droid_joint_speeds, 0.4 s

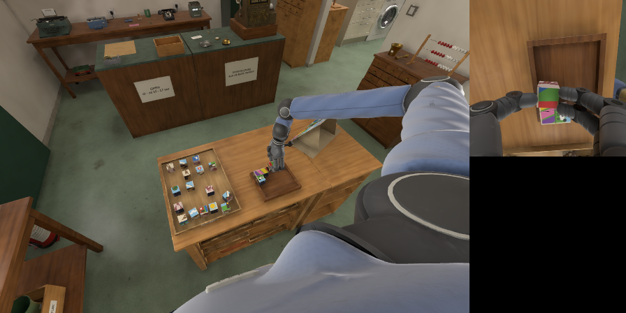R joints 63 70 -92 102 -65 -15 -46, 601 -535 106, 1 0 -100, -97 26 -1, 32, tips 0 -28 159, 15 26 160, -15 26 160. Torso joints 908. Base. Head -28 50. Camera 124 -46 959, 56 -30 -77, -47 -88 0

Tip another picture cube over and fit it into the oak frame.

[0.00, -0.02, -0.01, -0.03, 0.01, 0.01, -0.32, 0.89, 0.000, 0.000, 0.000, 0.000, 0.000, 0.000, 0.000, 0.000, 0.000, 0.000, 0.000, 0.000, 0.000, 0.00, 0.00]
